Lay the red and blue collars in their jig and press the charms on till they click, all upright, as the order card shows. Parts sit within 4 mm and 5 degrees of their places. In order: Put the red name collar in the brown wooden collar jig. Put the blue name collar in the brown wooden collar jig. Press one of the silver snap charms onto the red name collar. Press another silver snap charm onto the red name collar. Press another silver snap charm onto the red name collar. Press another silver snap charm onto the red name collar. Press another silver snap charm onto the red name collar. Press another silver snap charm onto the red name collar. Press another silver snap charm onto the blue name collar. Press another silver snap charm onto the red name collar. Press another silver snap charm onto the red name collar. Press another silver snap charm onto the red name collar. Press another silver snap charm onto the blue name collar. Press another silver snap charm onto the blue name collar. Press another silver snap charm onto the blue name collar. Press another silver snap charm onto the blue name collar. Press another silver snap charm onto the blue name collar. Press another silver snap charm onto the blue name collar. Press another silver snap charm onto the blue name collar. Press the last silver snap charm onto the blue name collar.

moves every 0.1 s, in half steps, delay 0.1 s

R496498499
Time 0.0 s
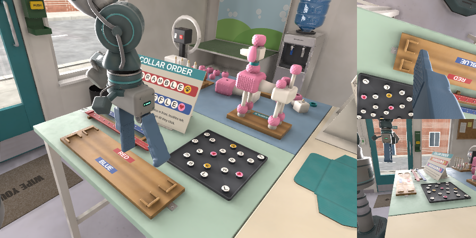C530 R477584358499600500425500566090e405456354

B501497500
B504488500
R500498500 B508476500
B511465499
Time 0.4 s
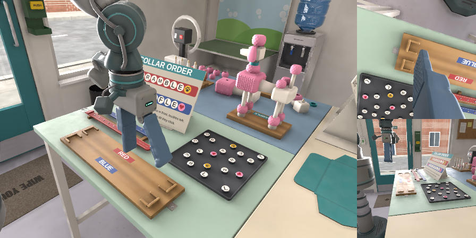C530 R481584357500600500425500566090e410456352

B514455499
B517447499
B520441499
B521437499
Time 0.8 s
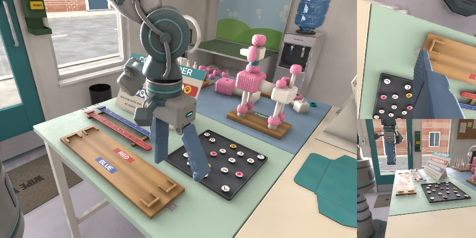C530 R502584347499600500425500566090e431457343

B521436499
R496496499 B520438499
B519442499
B517448499
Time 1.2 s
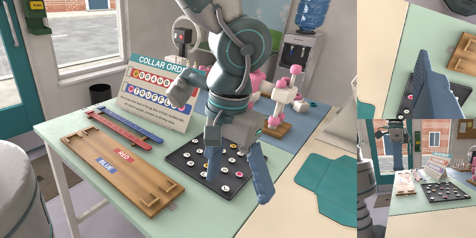C530 R527584336499600500425499566090e455456332

B514456500
B511467500
B507478500
hold
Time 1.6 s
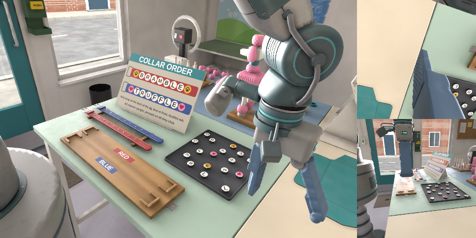C530 R542584330499600500425499566090e469456326

hold
hold
hold
hold
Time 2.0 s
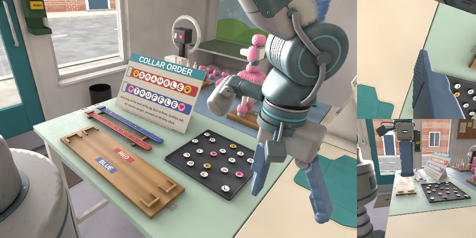C530 R541584330499600500425500566090e470456325

hold
hold
hold
R496476499500492500500
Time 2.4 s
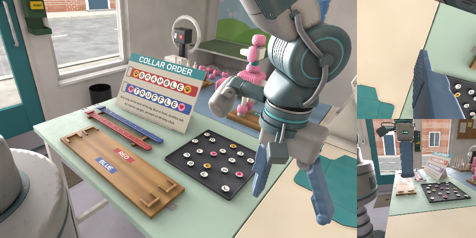C530 R542584329499600500425499566090e470456325

R495456503502484501500
R480440522502480501500
R459440545502478501500
R437460572501474502500
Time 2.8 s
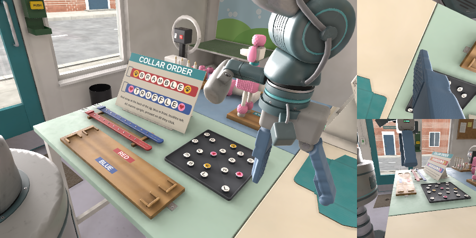C530 R538574334499600501417499556090e462452327

R425484590501474502500
R420498599501472502500
R418498598501472502500
R416498598503470505500
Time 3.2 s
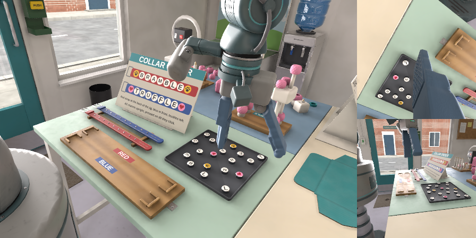C530 R522572354498600501407498538090e452448333

R416500600503470505500
R416500600503468505500
R416498600503468505500
R416498600503466505500
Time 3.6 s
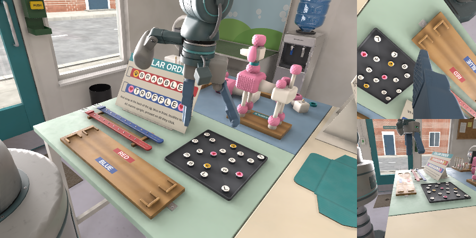C530 R505572374495600500401495516090e445446339

R416498600501466504500
R416500600501466504500
R418500600503466505500
R418498600503466505500
